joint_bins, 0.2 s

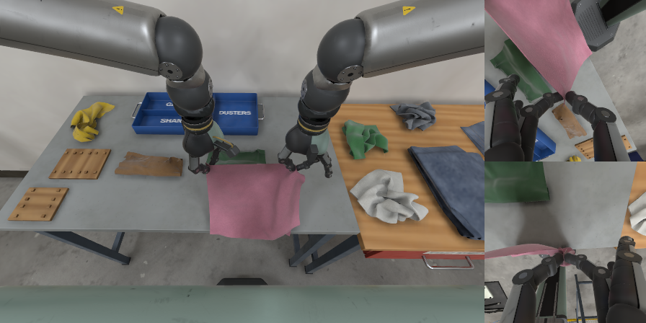R joints 128 30 -124 125 -62 20 -90, 431 -144 218, -1 -1 -100, 0 -100 1, 0, tips 0 -11 143, 23 88 141, 0 5 144, -23 78 145. L joints 120 25 -113 120 -67 19 146, 432 87 219, -2 -1 -100, -79 62 1, 0, tips 0 9 144, 23 -77 146, 0 -7 146, -23 -78 145. Torso joints 809. Base. Head 0 54. Camera 128 0 666, 58 0 -81, 0 -100 0

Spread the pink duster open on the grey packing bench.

124 125 123 120 131 125 122 0 128 128 128 128 128 128 128 128 128 128 128 128 123 126 124 119 129 125 121 0 128 128 128 128 128 128 128 128 128 128 128 128 128 128 128 128 128 128
